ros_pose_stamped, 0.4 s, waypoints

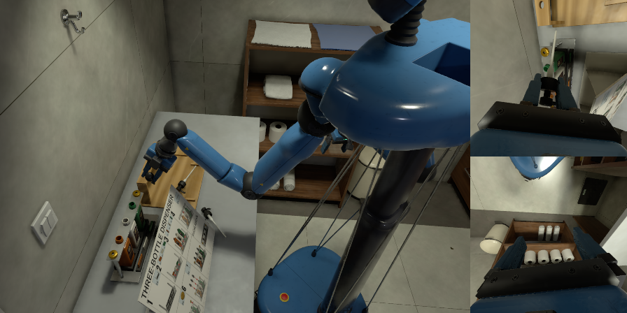R 250 -230 959, 24 -2 -97, 45 89 9, 94. L 482 558 1100, 26 41 -88, -80 -43 -43, 31. Base. Camera -352 888 1979, 56 -49 -67, -64 -77 2
right_pose: {position: {x: 0.2504, y: -0.2302, z: 0.9587}, orientation: {x: 0.235, y: 0.964, z: 0.019, w: 0.120}}
right_gripper: {position: 0.0940}
left_pose: {position: {x: 0.4824, y: 0.5578, z: 1.1004}, orientation: {x: -0.844, y: 0.475, z: -0.013, w: 0.247}}
left_gripper: {position: 0.0310}
base: {forward: 0.0000, left: 0.0000, turn_left: 0.000}

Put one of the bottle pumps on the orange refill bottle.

right_pose: {position: {x: 0.2504, y: -0.2304, z: 0.9586}, orientation: {x: 0.235, y: 0.964, z: 0.019, w: 0.119}}
left_pose: {position: {x: 0.4398, y: 0.6536, z: 1.1205}, orientation: {x: -0.866, y: 0.422, z: 0.199, w: 0.178}}
left_gripper: {position: 0.0188}
